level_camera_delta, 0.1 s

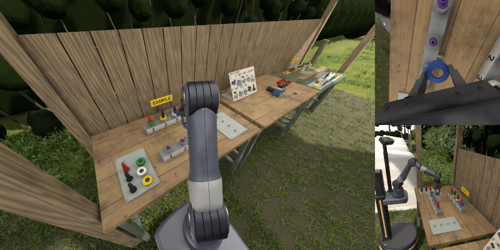R 0 550 620, 0 100 -1, -91 0 41, 54. Base. Camera 1579, 0 67 74, 100 0 0

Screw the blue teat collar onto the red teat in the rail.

R548494520500496500491 B500500500
